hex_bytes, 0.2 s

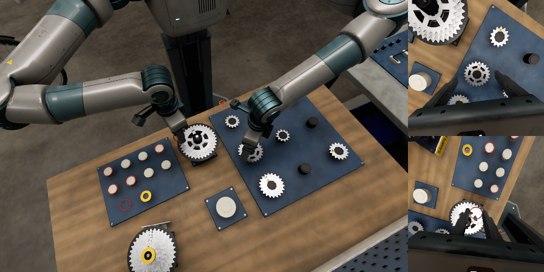R -127 636 308, 2 100 -3, -56 4 83, 39. L 128 708 297, -1 100 0, 45 0 89, 112. Base. Camera 799, -5 90 43, 100 6 0

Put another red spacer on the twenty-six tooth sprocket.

686734838800800800FD97C18238C58037FD86220D800800800
